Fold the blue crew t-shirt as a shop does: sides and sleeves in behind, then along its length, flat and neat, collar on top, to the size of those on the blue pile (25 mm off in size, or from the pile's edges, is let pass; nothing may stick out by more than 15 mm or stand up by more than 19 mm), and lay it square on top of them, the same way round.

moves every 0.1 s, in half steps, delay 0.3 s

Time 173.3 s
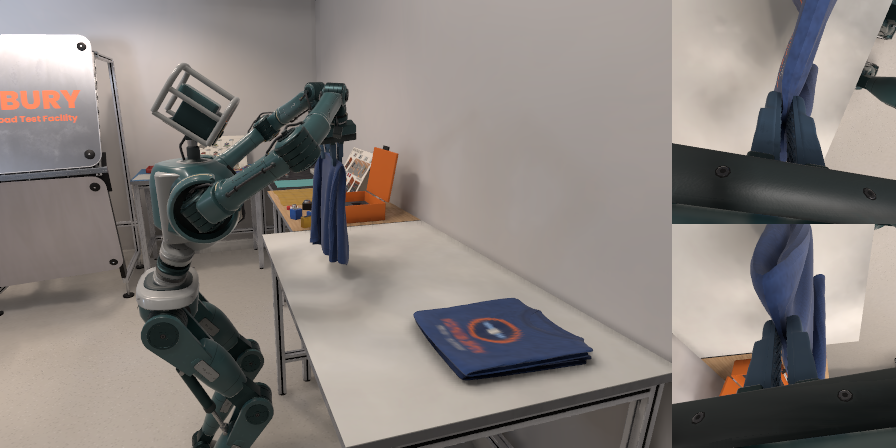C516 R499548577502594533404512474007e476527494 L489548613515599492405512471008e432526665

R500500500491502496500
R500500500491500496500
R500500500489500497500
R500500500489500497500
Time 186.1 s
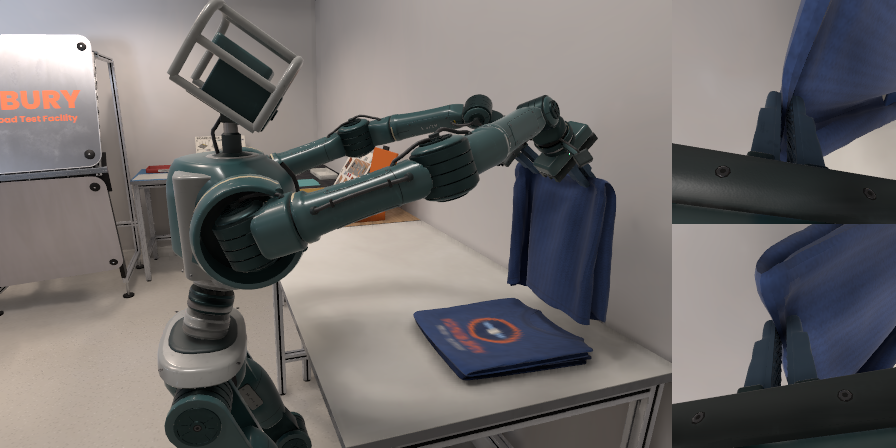C516 R633542471573561531439579489007e538525405 L623542506579561510442579479007e512526527

R519516505501500495500 L519514505501500495500
R517518506501500495500 L517518506501500495500
R516518504501502495500 L516520504501500495500
R514522504 L514520504501500495500
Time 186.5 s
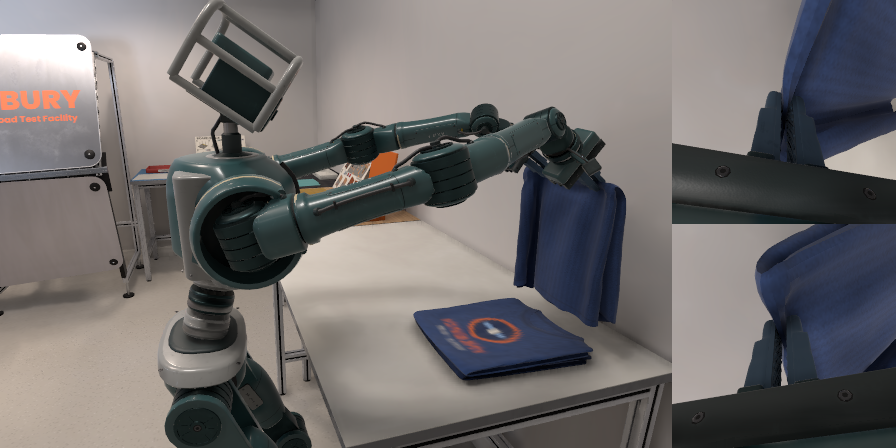C516 R638544472576558531442581490007e539527409 L628544507581558512445581480007e514528522

R511522503502500496500 L511522503
R508522502 L508524502501500497500
R505522501501500497500 L504522500
R500522500 L498522501
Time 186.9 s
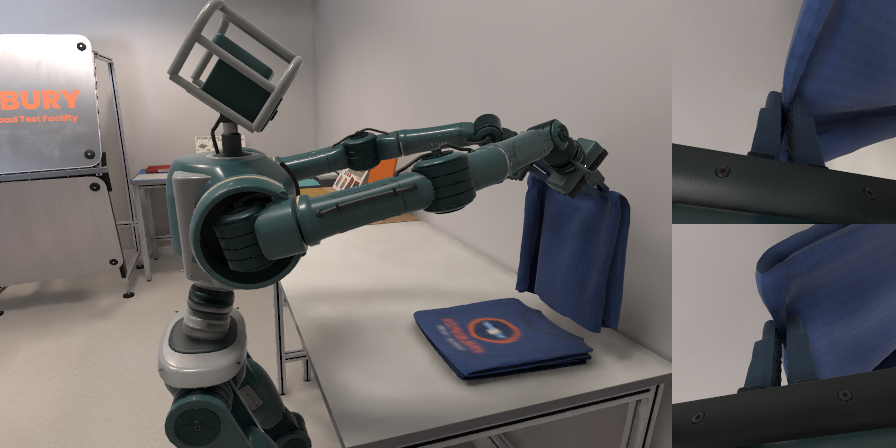C516 R642549473578555531445583491007e540531411 L632549509583554512448583481007e515533520

R492520498498500501500e499496487 L493520500499500503500
R485520495499500503500 L485520497
R480518493500500504500 L480520493498500504500
R477520492499500505500 L478520494499500505500
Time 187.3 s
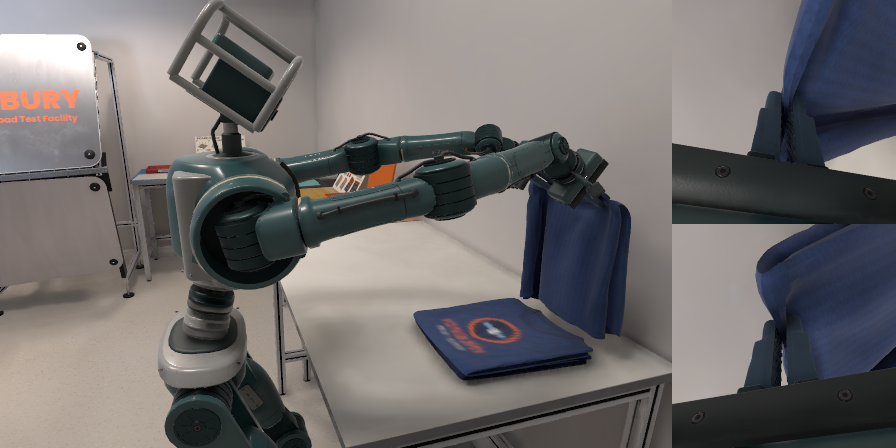C516 R643554473578553532446584491007e540533410 L633554509584553512449584481007e515534522

R474520492499500505500 L475520493500500507500
R473520493499500505500 L475520493499500505500
R474518492499500505500 L474518492499500505500
R473516493497498506500 L473516493498500508500
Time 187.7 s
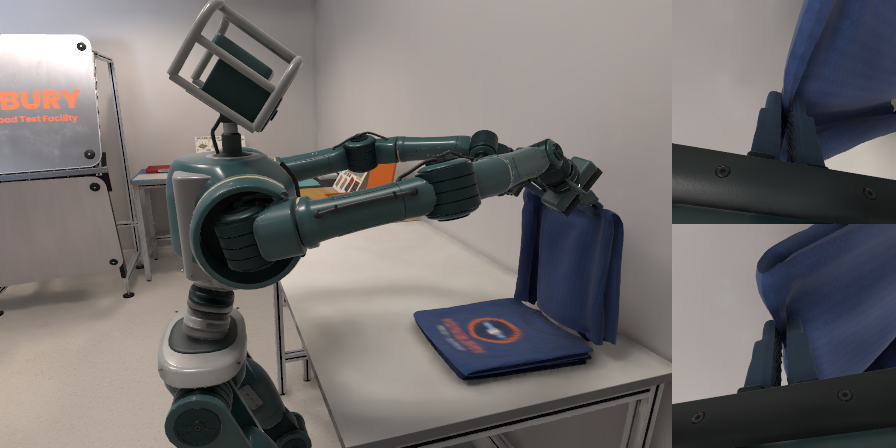C516 R638558472576556531443582490007e540532404 L628559507582557512446582480007e514533530

R469516490497498506500 L470516492498502508500
R467516491498500508500 L467516491497502506500
R464516491498500508500 L466516490498500508500
R464516491498500508500 L464516491498500508500
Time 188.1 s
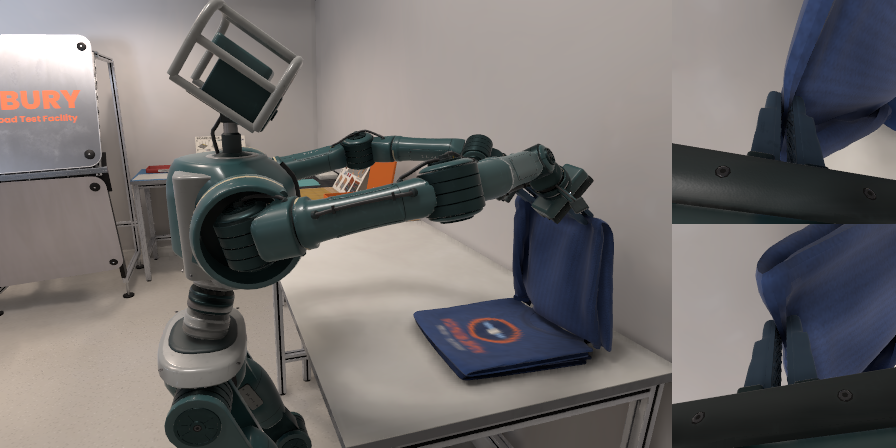C516 R633562470574560531440579489007e539531400 L623562506579560511443579479007e513532534

R463516489498500508500 L464516491498500508500
R464516491498500508500 L464518491498500508500e491488517
R464516491498498508500 L464518491498500508500
R466516490498498508500 L464516491498500508500
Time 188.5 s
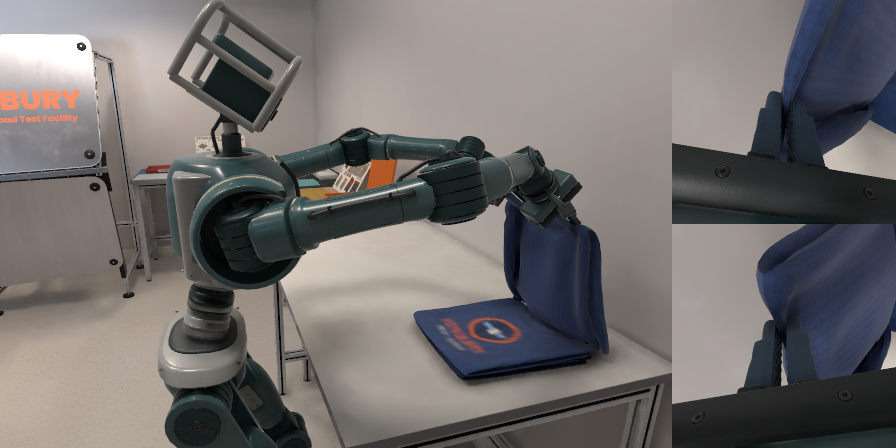C516 R626566468570564530436576488007e538530394 L616565504576564509438576478007e511531539

R464518491498500508500 L466518490498500508500
R465520492497500506500e493490483 L467520491500502507500
R467520491499500505500 L467522491500500507500
R467520491500500507500 L467520491498500508500
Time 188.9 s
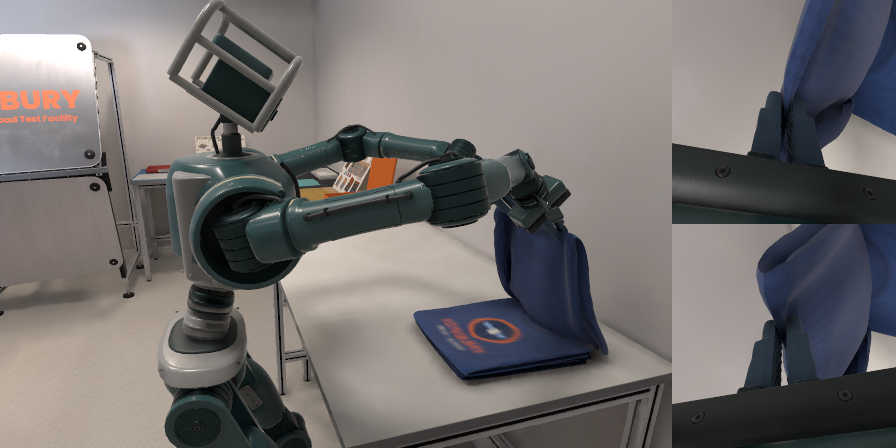C516 R618569466566569529432572486007e537530389 L608569502572569508434572477007e509529543

R467522491498500508500 L469520490498500508500
R467522491498500508500 L467522491498500508500
R467522491498498508500 L467524491499500505500
R467524491498498508500 L469524490499502505500
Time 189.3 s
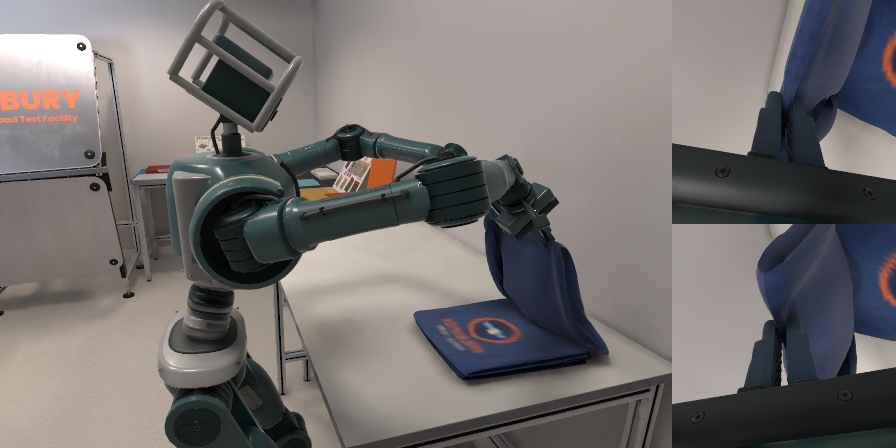C516 R611574464563572529428568485007e536529385 L601574500568573507430568477007e508529546

R469524490497500506500 L469524490498500508500
R469524490497500506500 L468526493498500508500
R467524491500500507500 L468526493498500508500
R467526491500500507500 L467526491500500507500
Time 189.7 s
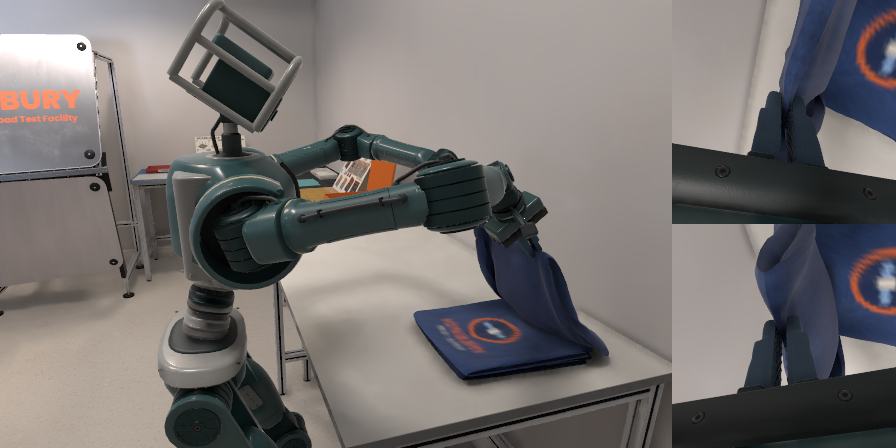C516 R603579462558576528424563484007e535530381 L593579498564576506427564476007e507530549

R467526491497500506500 L469524490499500505500
R467526491497500506500 L469526490499500505500
R471524494498500508500 L470524492498500508500
R482516497 L481516495499502505495
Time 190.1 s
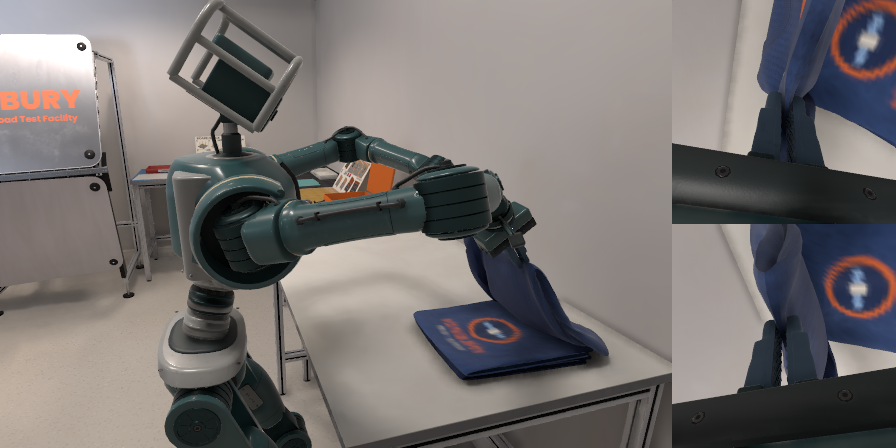C516 R597584460555579527422560483007e534531378 L587584496560580505424560475007e507531551

hold
L498500501500500500500
hold
hold
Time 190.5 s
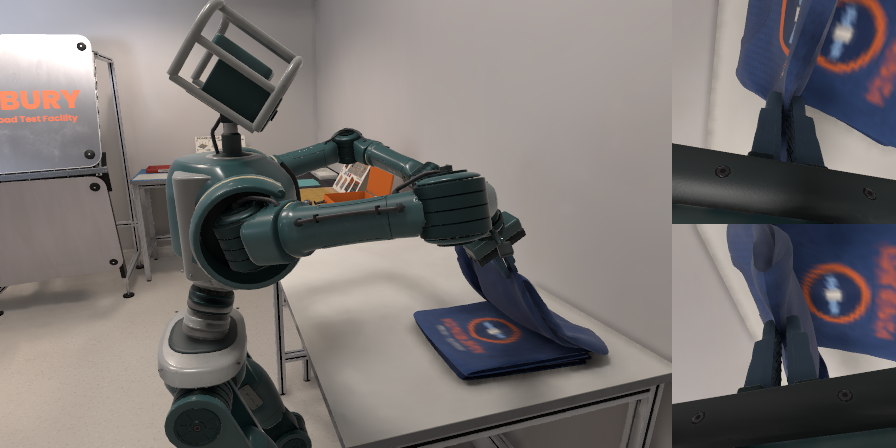C516 R591589459552582526419557482007e534532376 L581589494557582504421556475005e506532552

hold
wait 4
R488512495e497496495 L491512496
R477522492499498503500 L480524493499500503500
R474526492 L475528493
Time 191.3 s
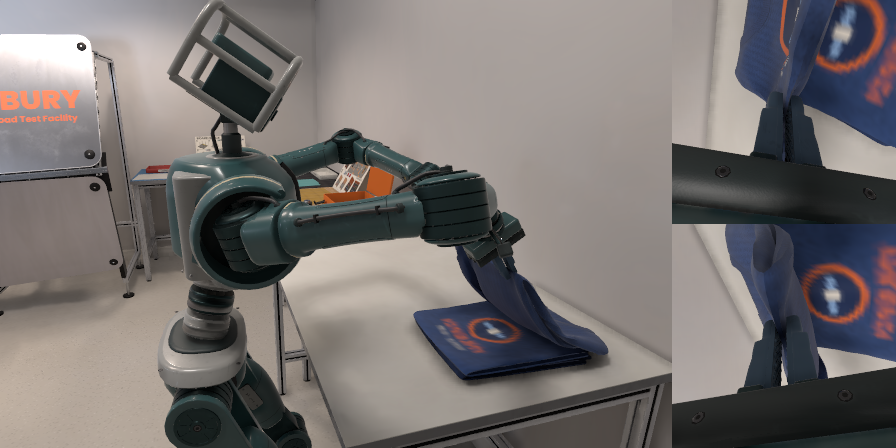C516 R591589459552582526419556482007e534532376 L581589495557582504421556475005e506532552

R477528492499500503500 L475526493499500503500
R475528493499500505500 L475528493499500503500
R475526493 L478528494500500504500
R477526492499500503500 L478528494
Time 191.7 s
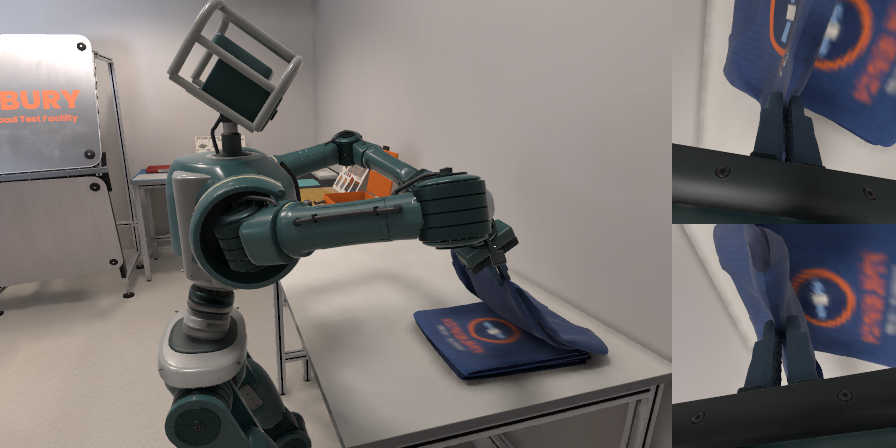C516 R587593458551582526419556481007e533532375 L577593493556583503421555475005e506533553

R478528494499500503500 L477526492499500503500
R480528493499500503500 L478526494499500503500e499504503
R478526494499500503500 L481526495499500503500e502506499
R481526495499500503500 L480528493499500503500e502506499
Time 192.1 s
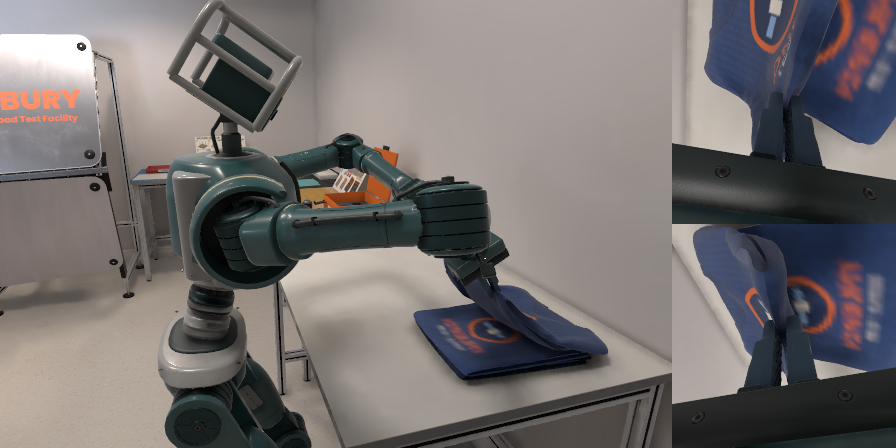C516 R582599456548584525418553481007e533535373 L572600492554584503419553475005e506535553

R481528495498500504500 L481528495499500503500e501510502
R483528494 L483528494499502503500
R481526495499500503500 L481528495499500503500
R481526495e499526491 L482526497499500503500
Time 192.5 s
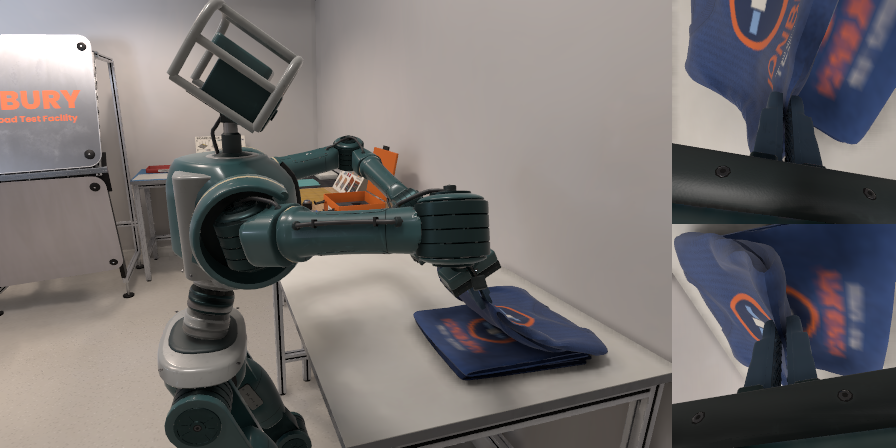C516 R577606455547585524417552481007e533538372 L568606490553585503418552474005e507537553

R483526494499500503500e499530491 L484526496499500503500
R484526496499500503500e498532489 L484528496499500503500
R485526497499500503500e499538494 L484528496499500503500
R484528496499500503500e498536492 L485528495499500503500
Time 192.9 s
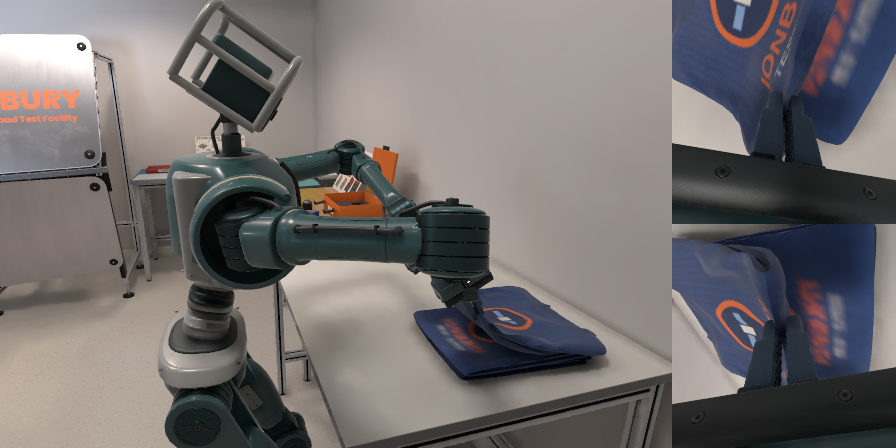C516 R574611454546586524416550480007e533541371 L564611490552586502418550474005e507540554

R485526495499500503500e495538491 L485528495500500504500e504508495
R486526496499500503500e496540493 L485526495e504512495
R486528496e494542494 L486528496499500503500
R486528496499500503500e493538492 L485530497
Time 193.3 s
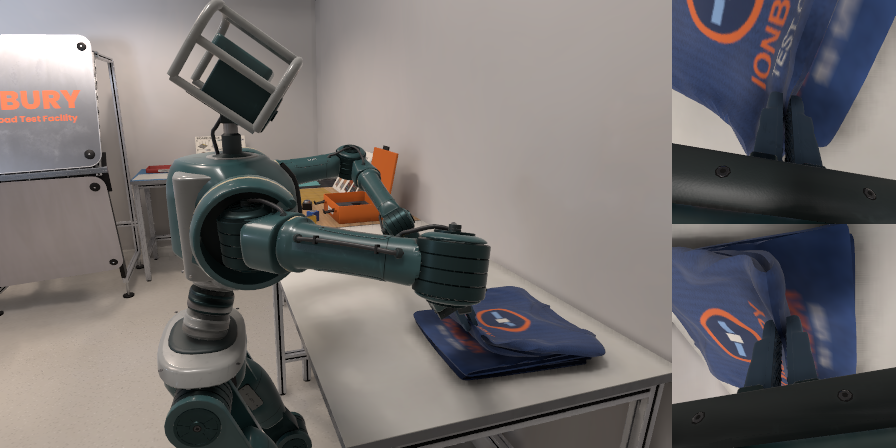C516 R571617453544587524415549480007e533549369 L561617489550587502417549474005e508543553

R486526496e493536495 L486526496499500503500
R486526496499500503500e494530497 L486526496
R487526498e495526499 L487526498499502503500
R493516500 L493516500
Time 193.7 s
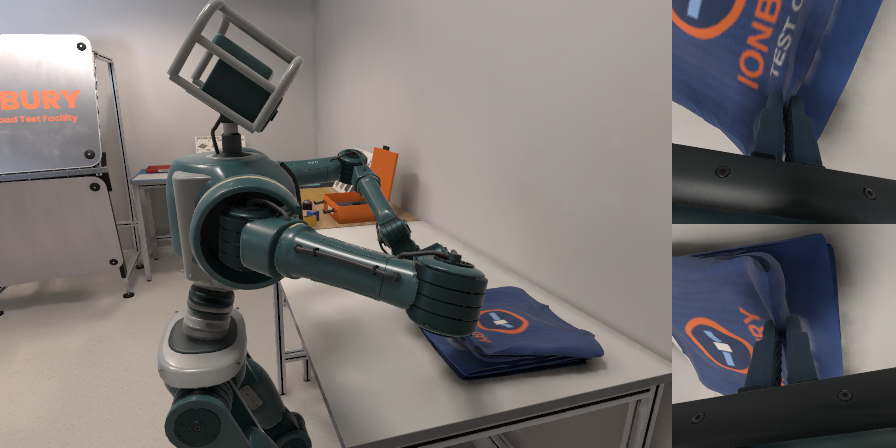C516 R568623452543587523414547480007e531557367 L558623488548587502416547474005e508546552

R497506499 L498506501498500501500
hold
hold
R500500500501500502526 L500500500500500500528
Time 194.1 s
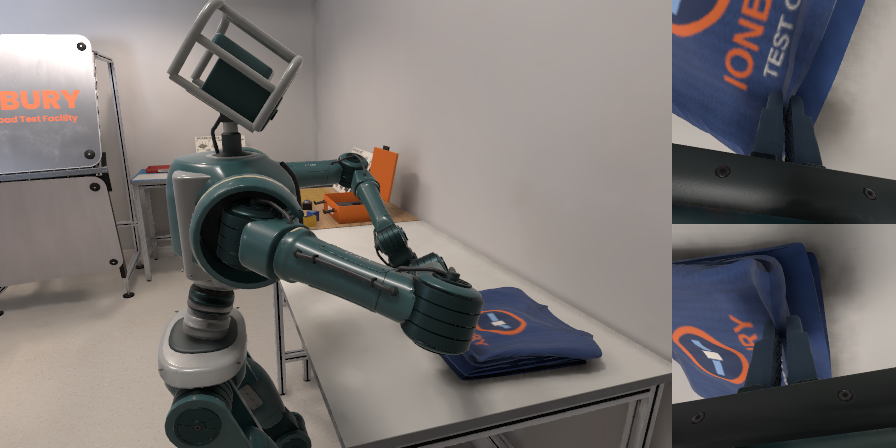C516 R566628452542588523414547480007e530563367 L556627487548588501415546475005e509549552

hold
R500500500
hold
L500500500
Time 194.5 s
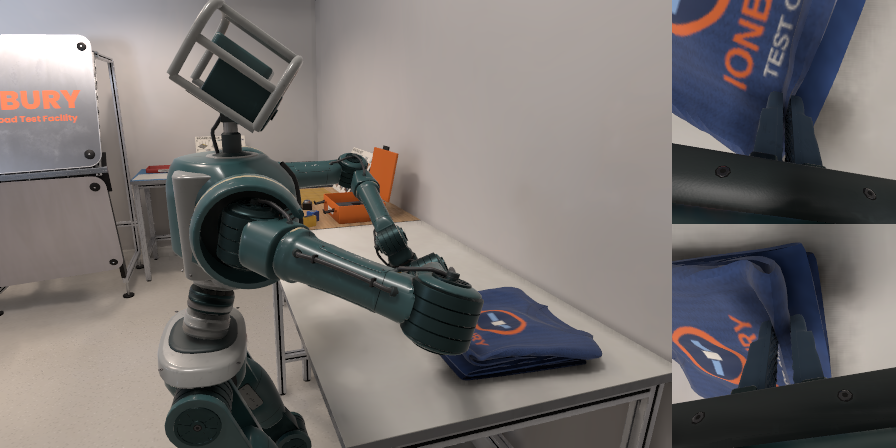C516 R566628452541588523414546480022e530563366 L556628487548588501415546474015e509549552

hold
hold
R497500499 L497500499
R495498499498498501500 L495498499499500503500
R489498497498500504500 L489498497500500504500
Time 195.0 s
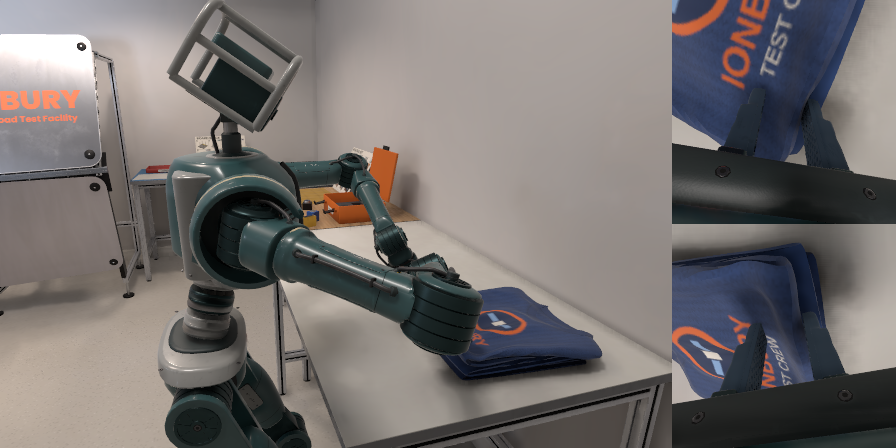C516 R566628452541588523414546480033e530563366 L556628487548588501415546474033e509549552

R486496496499500505500 L486496496500500504500
R484496496499500505500 L483496494499500505500
R483494494499500505500 L483494494497500506500
R483494494497500506500 L483494494497500506500
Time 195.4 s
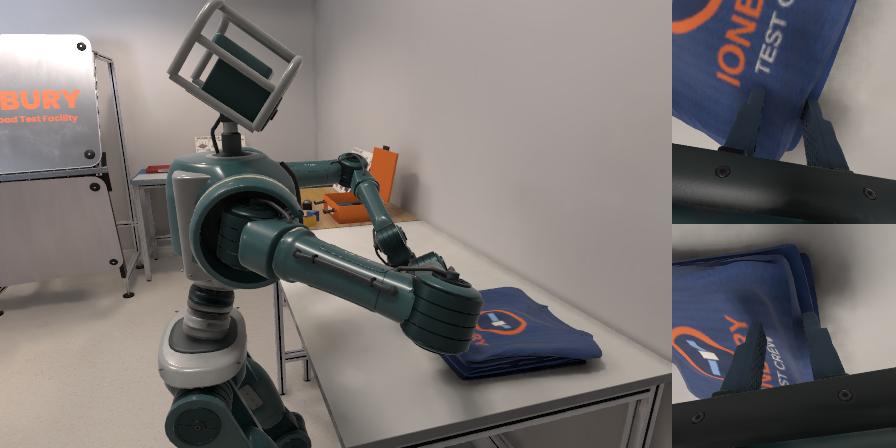C516 R564627451539589523413544479033e530562366 L554627487545589501414544474033e509549552

R484492496497498506500 L484492496499500505500
R486488496500498507500 L486488496499500505500
R487482494500500507500 L488482495499500505500
R486476496499500505500 L488474495500502507500
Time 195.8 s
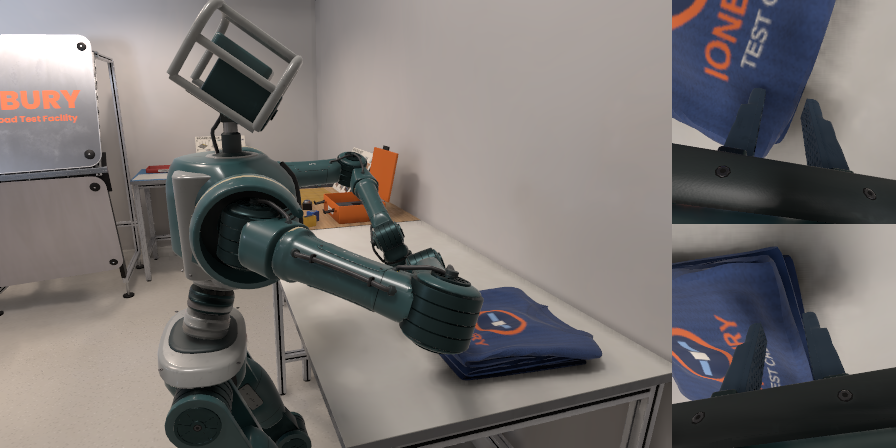C516 R560626450535591521411539478033e530561365 L550626486541591499412540473033e508548553

R487468498499500505500 L488468495498502508500
R489460497497500506500 L489462497497500506500
R489460497497500506500 L489460497499500505500
R495476499 L492476498
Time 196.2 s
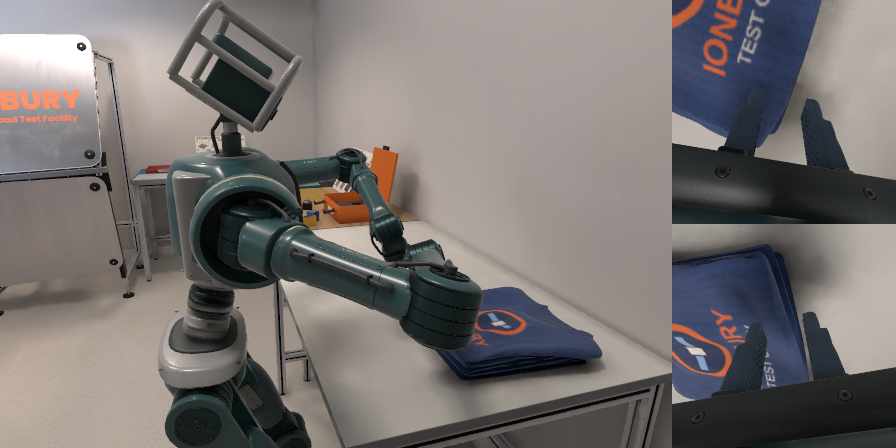C516 R557621449531593521409535478033e529559364 L547621485537593498410535474033e507545554

L499492498
hold
R500500500
R499496498500500500540 L498496501500500500540
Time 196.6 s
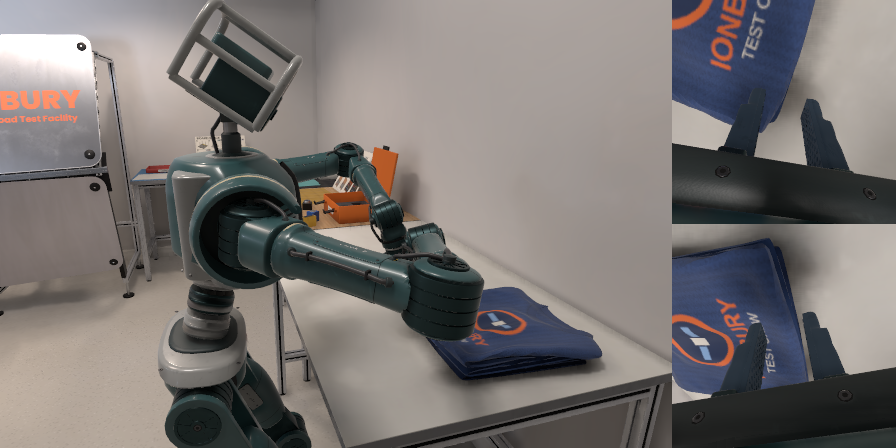C516 R556615449528594519408532477033e529556364 L546615484534594497409532474033e507542555

R499474487498500501540e495482491 L495476499501506502540
R502452476497498499540e489468481 L492454498503514505540
R501442469497498499540 L490442499505518504540
R501442469496500500540 L487442498505520504540
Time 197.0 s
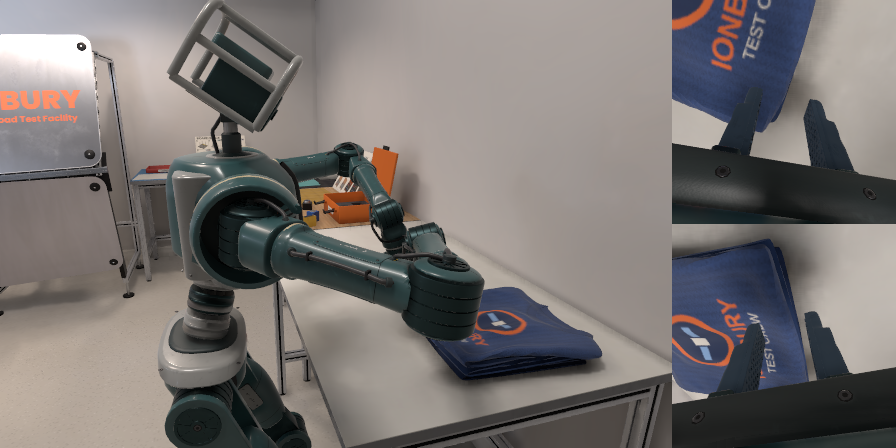C516 R556614448528594519408532477041e529556364 L546614485534594497409532474042e507542555

R502442471496500500540 L489442497505520504540
R500444472497500502538 L490444499506520506536e489464502
R501444474497500502500 L489446497506520506500
R503446473 L491446496505520504500
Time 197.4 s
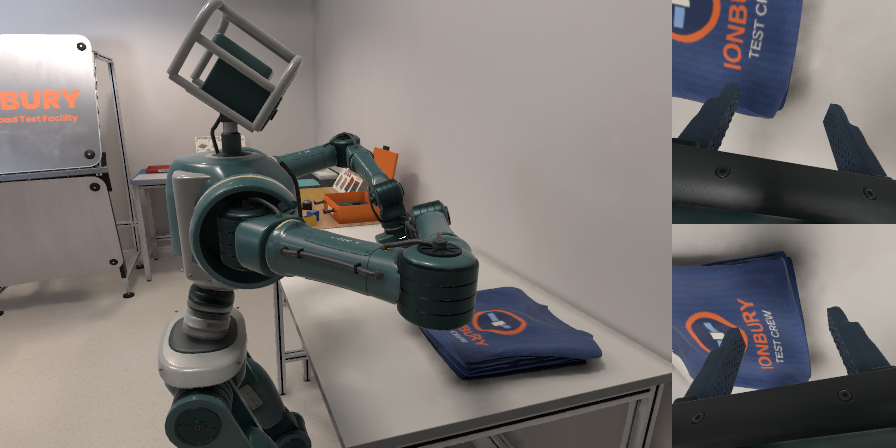C516 R556600441528594517408532476081e525549358 L543601484530595495405530490083e504533557

R504448475497500499500 L492446498503522505500
R504450475496500500500 L492446498503522505500
R505452476 L492448498504522502500
R506452478498500501500 L492448498504522502500
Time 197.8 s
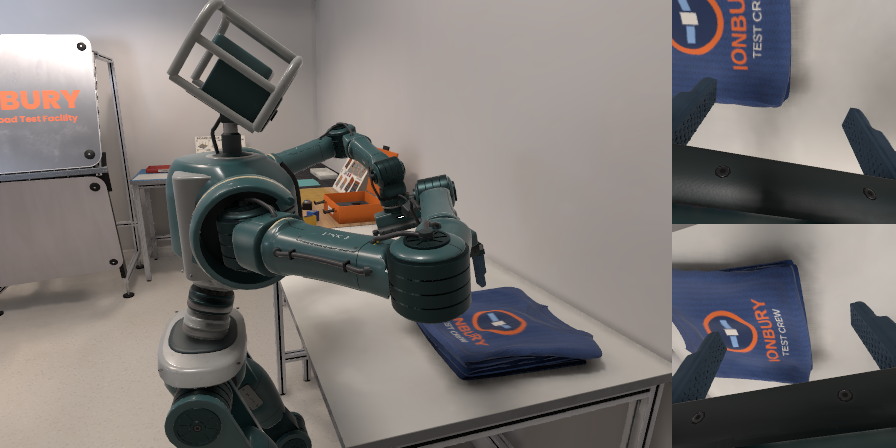C516 R556590436527595515408531475110e523545355 L541590484527596495404527504110e503528557

R506452478498500501500e490476494 L492450498505522504500
R506454478497500499500 L494450497505524504500
R509456479497500499500 L493452495502524503500
R507456480 L493452495502524503500
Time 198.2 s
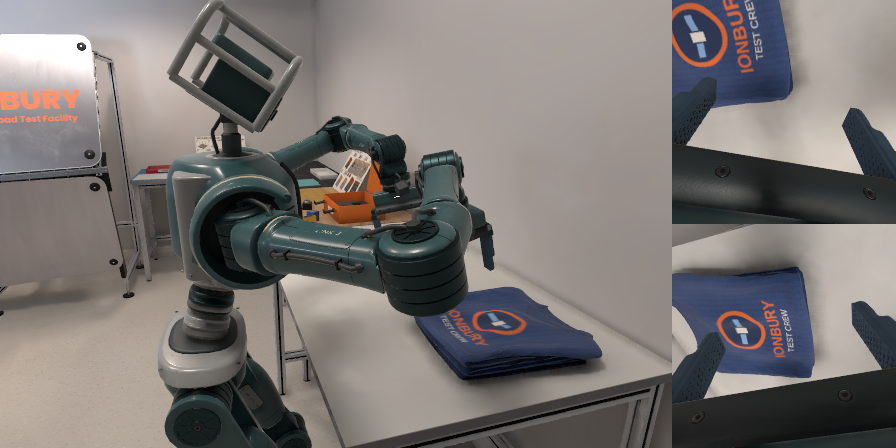C516 R557577430527595513408529474110e520540353 L539577483522597493406523524110e500523557

R507456480498500501500 L494452494504524502500
R507458480497500502500 L493452492504526502500
R507458480 L493452492502526503500
R506458483497500499500 L496452493502526503500e496480489
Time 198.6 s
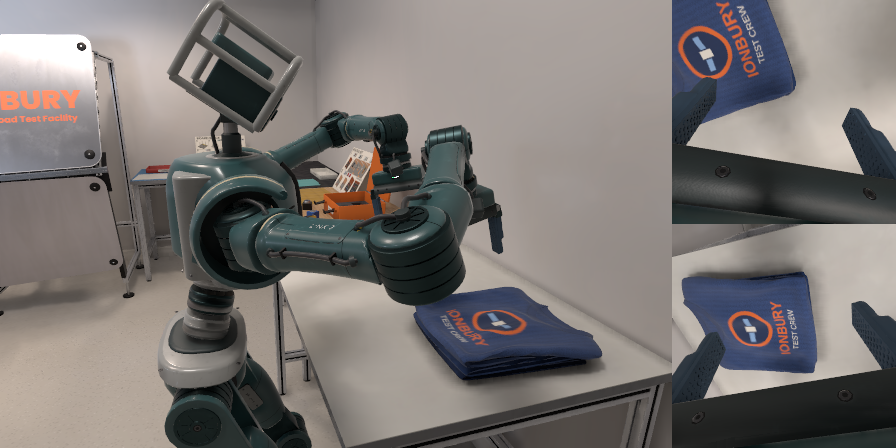C516 R559568426527596512408529474110e518537352 L537567482519598492411520541110e499520556

R506460483 L496454493502528503500
R505460481 L495454491504528502500
R506460483498500501500 L495454491503528501500
R506462483 L497456490501528502500
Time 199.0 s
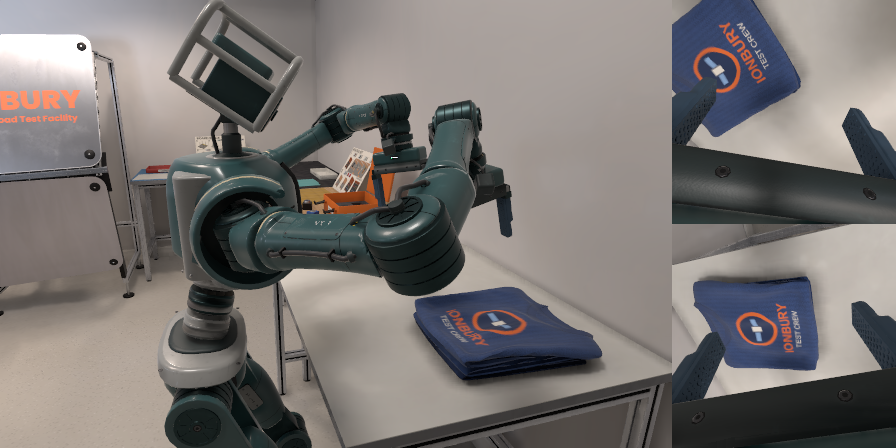C516 R560560422526596510408528473110e518535352 L536557481515598490420518557110e499517554

R506462483497502499500 L497456490501528502500
R506464483 L496456489501528502500
R504464484498500501500 L496456489501530502500
R505466485 L498456489500530500500
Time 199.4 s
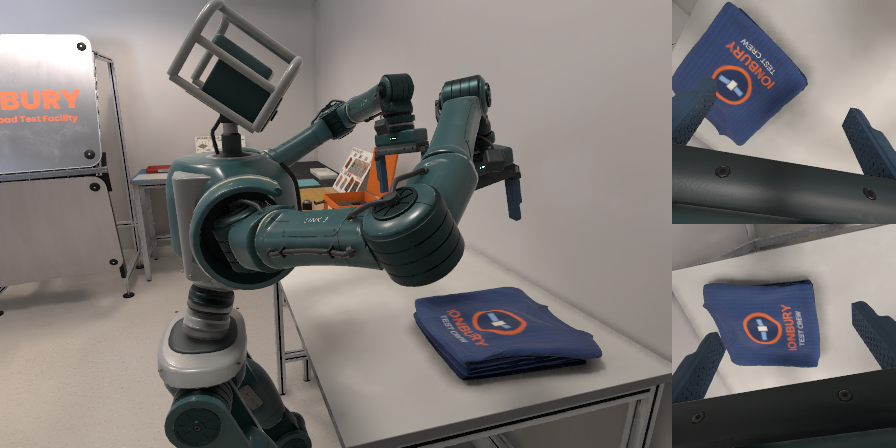C516 R561551418526596510408528473110e518533352 L535548479511599489433516573110e499514551

R506466487e492474502 L498458489500530500500
R504468486e488472500 L497458488500530500500
R504468486e488472500 L497460488500532500500e495476475
R504472486498500501500e488474500 L497462488500530500500e490470478
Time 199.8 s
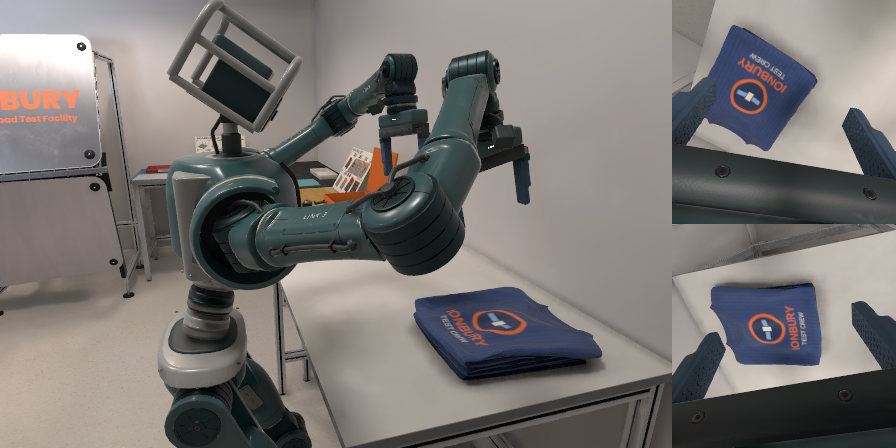C516 R562543415525596508407527473110e518530353 L535538476508599487451515586110e500512547

R502484492e491482501 L500476493500518500500e492480486
Re497496499
L500502500
hold
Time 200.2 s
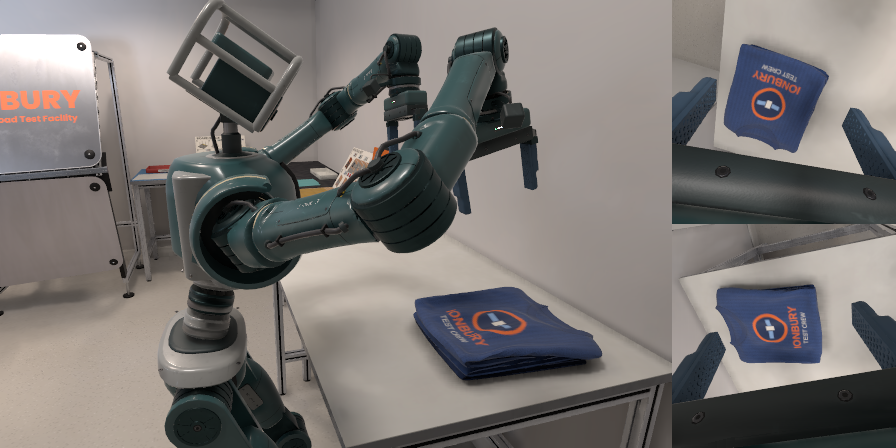C516 R563537412525596508407526473110e515524353 L534529474504599486472515595110e499507542

hold
hold
R526526508502500496460
R551554516503500494460
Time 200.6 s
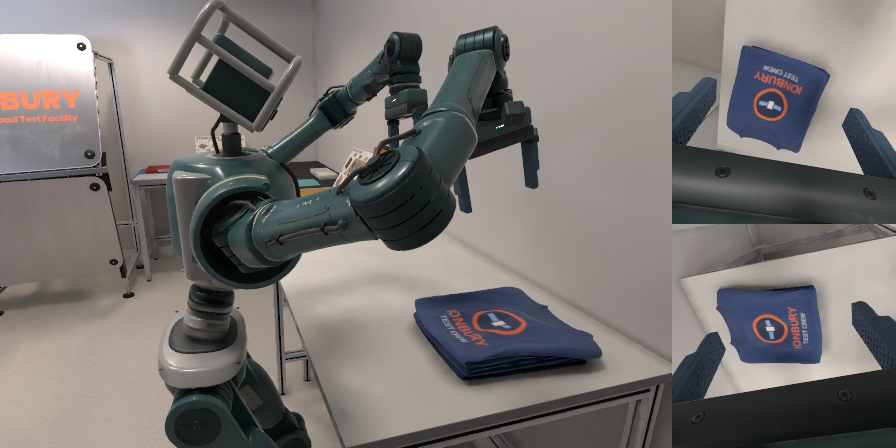C516 R563537412525596508407526473110e515523353 L534529474504599486473515595110e499506541

R560568520504500495460
R559566521504500495460
R556564521505500493460
R555562519505500493460
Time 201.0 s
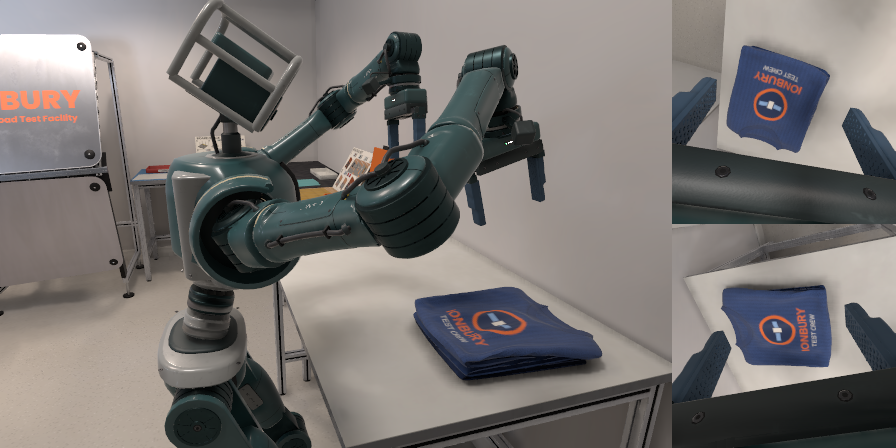C516 R571546415528596510408530474090e517527354 L534529474504599486472515595110e499506541

R555562519506500494460
R553564520504500495460
R552562518504500495465
R550560517504500495500e515516514
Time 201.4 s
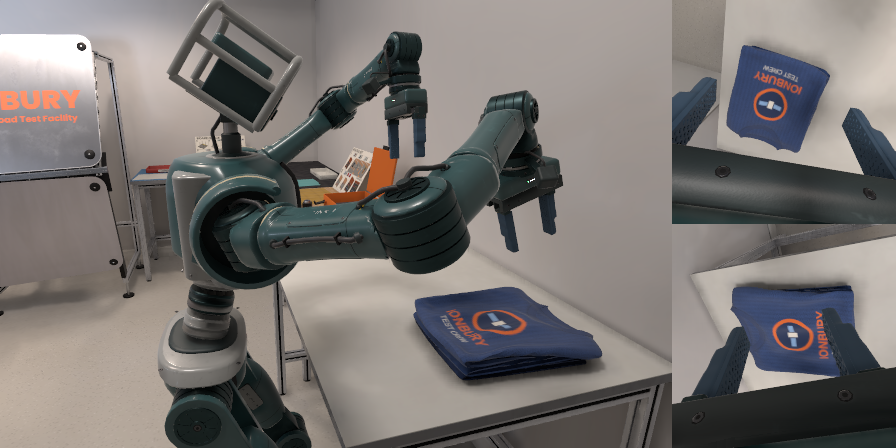C516 R582558418532594512409534474059e520531355 L534529474504599486472515595110e499506541

R547560517503500494500
R547558517503500494500
R545558518504500495500
R545558518
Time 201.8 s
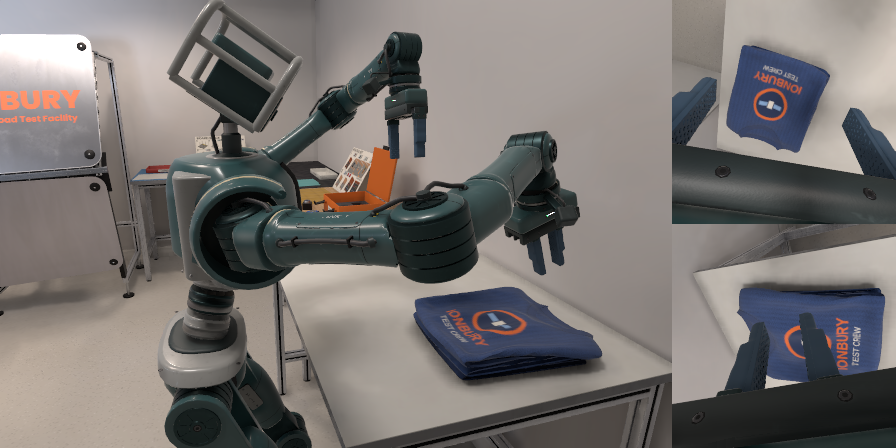C516 R593572423535593515411537475023e524535359 L534529474504599486472515595110e499507541

R542558517502500496500
R541556515502500496500
R539556515502500496500
R539556515502500496500
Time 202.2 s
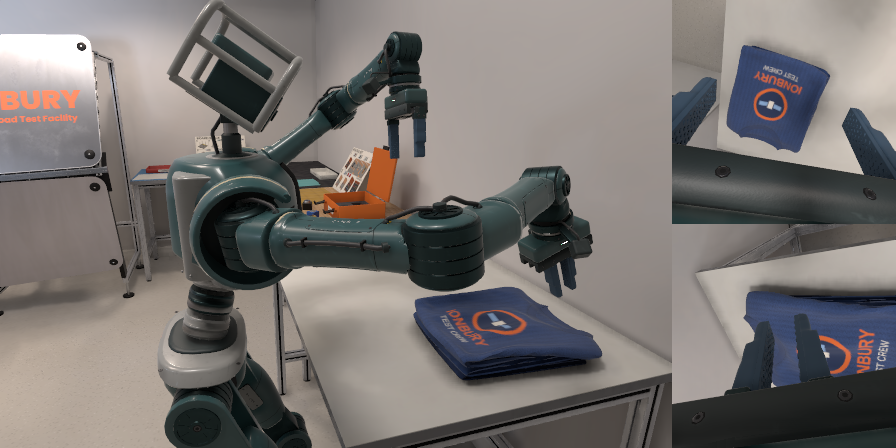C516 R603585426537591517412540476019e529540364 L534529474504599486472515595110e499507541

R539556515502500496500
R538554517502500496500
R537554516502500496500
R534554515502500496500
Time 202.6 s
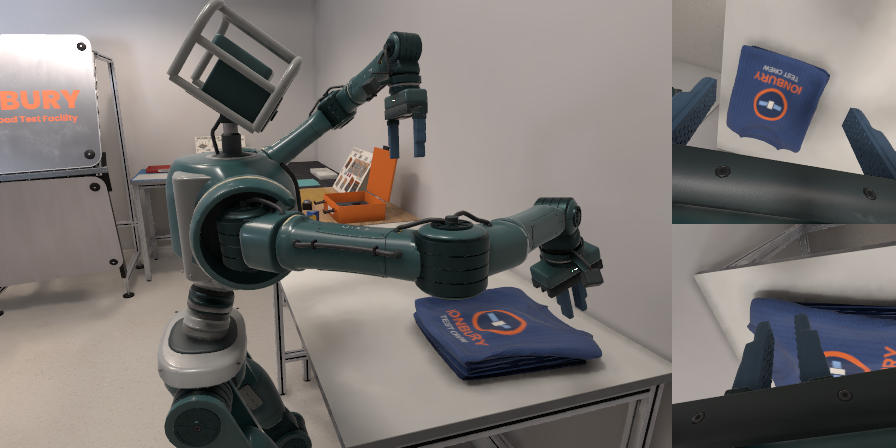C516 R612597430539590518413543476019e533546369 L534529474504599486472515595110e499507541

R534552515502500496500
R534552515502500496500
R532552516
R531552514502500499500
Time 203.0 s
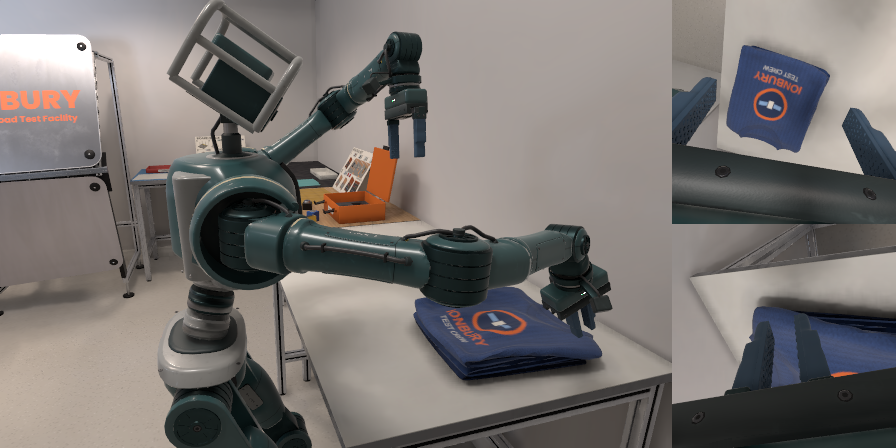C516 R620609433541589520414545477019e536552377 L534529474504599486472515595110e499507541

R530550515503500498500
R529550513502500496500
R527550514
R526546513
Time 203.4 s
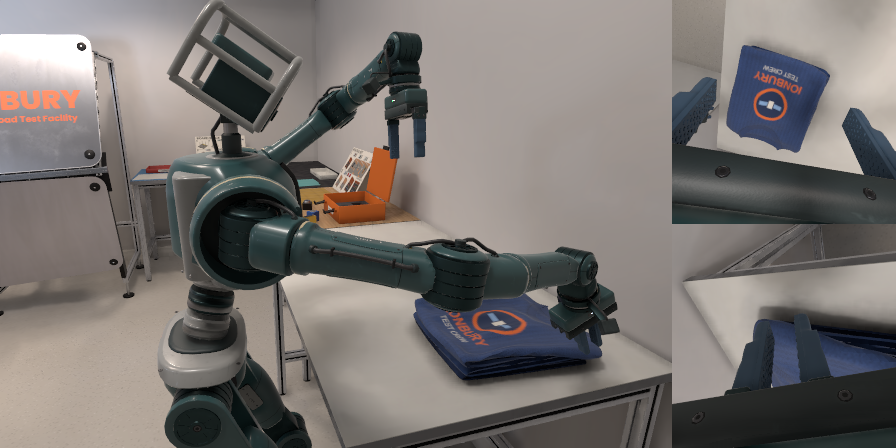C516 R627622437542588522414546478019e539561389 L534529474504599486472515595110e499507541

R516528507
R506508503
hold
R500500500
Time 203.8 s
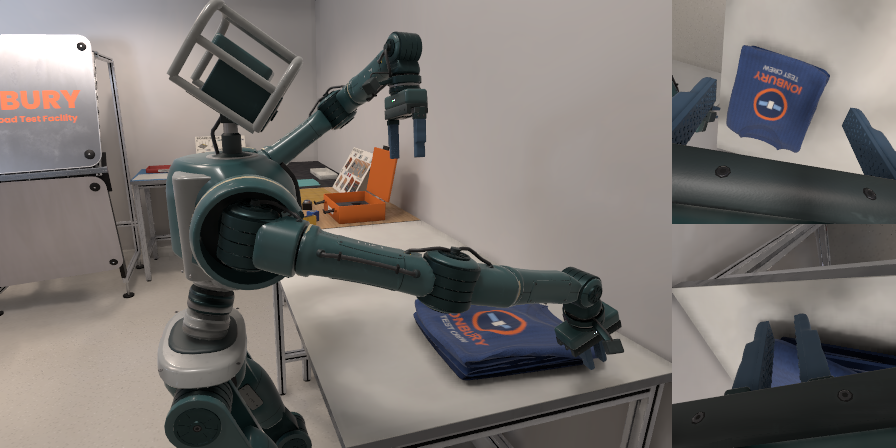C516 R632631439543588522415547478019e540566399 L534529474504599486472515595110e499507541

R500502500502500499500
R499510503507498500500
R500520504513496502500
R500522507514496501500
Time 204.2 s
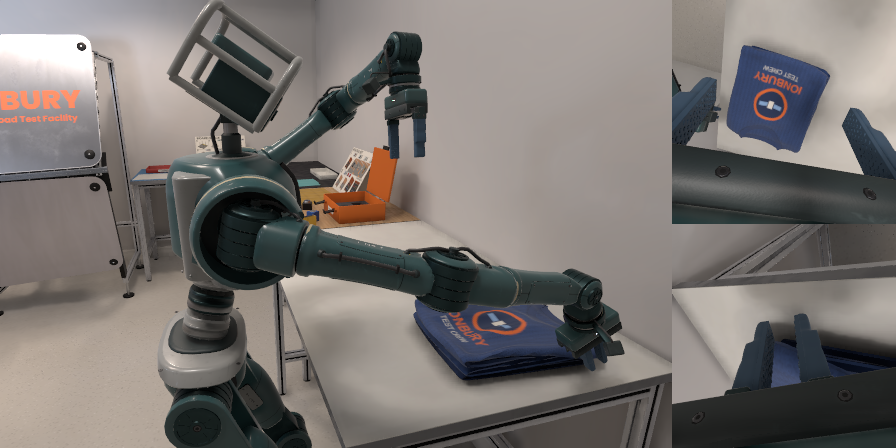C516 R632631440543587523415548478019e540567400 L534529474504599486472515595110e499507541

R498520508512498500500
R500514507507500500500
R498510508504498500500
R497504511
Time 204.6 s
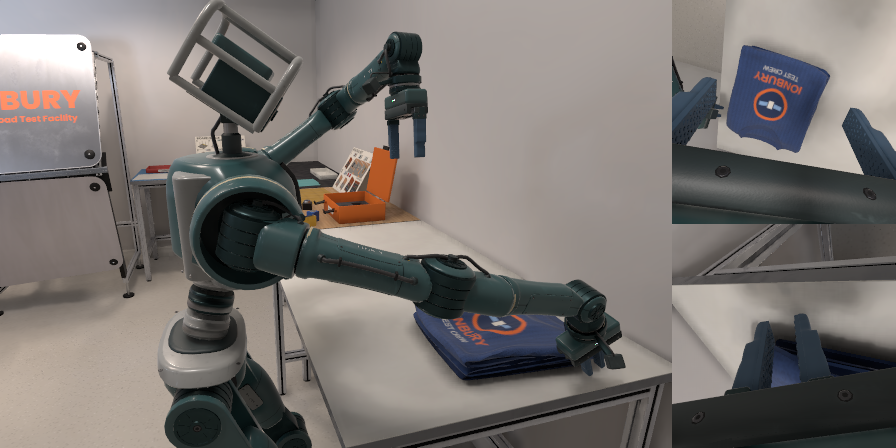C516 R632636441542585532415549480019e539571402 L534529474504599486472515595110e499507541

R496500514
R496500516
R496500514
R496500514
